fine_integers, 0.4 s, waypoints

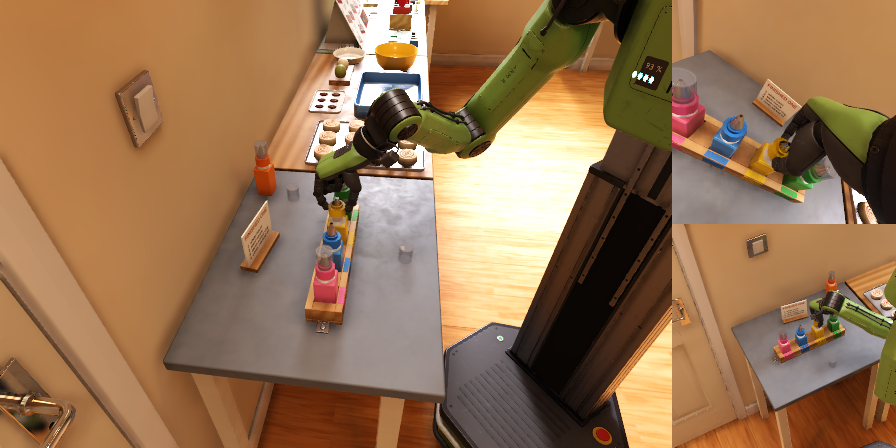R 458 -320 125, 0 0 -100, 76 -65 0, 17, tips 15 24 124, 15 67 125, 7 45 63, -11 43 56. Base. Camera 794 266 657, -38 -66 -65, -86 51 -2
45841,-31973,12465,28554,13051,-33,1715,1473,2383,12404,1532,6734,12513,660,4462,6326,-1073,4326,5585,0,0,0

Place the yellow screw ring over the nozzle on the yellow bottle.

45865,-31879,11841,28509,13167,-27,184,1531,3292,12149,1640,5871,12222,660,4462,6476,-1075,4330,5686,0,0,1
